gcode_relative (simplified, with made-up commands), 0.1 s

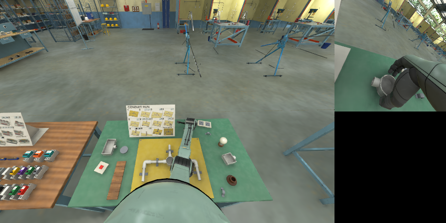R 750 -211 22, -1 0 -100, 88 -48 -1, 78, tips 20 8 149, 31 105 150, 8 105 150, -13 48 80. Base. Head 0 45. Camera 112 0 891, 71 0 -71, 0 -100 0

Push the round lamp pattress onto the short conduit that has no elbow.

G91 G1 X-0.3 Y-0.4 Z-0.8 A0.0 B0.0 C0.0 S78.2
